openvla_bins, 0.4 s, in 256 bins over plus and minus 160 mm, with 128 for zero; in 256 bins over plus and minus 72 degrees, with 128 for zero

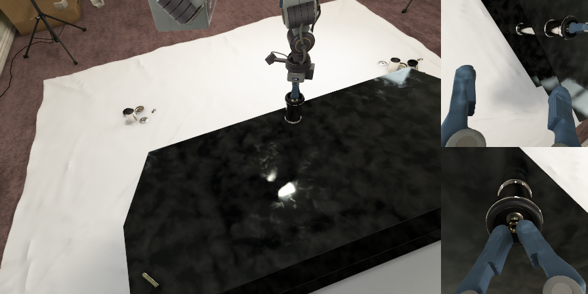R 230 -169 875, 12 63 76, 30 -76 58, 6. L 213 -459 898, 24 86 45, -52 50 -69, 72. Base. Camera 1145, -12 -63 -77

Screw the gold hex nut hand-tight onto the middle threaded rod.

127 131 133 128 130 130 28 128 128 128 128 128 128 255 128 128 128
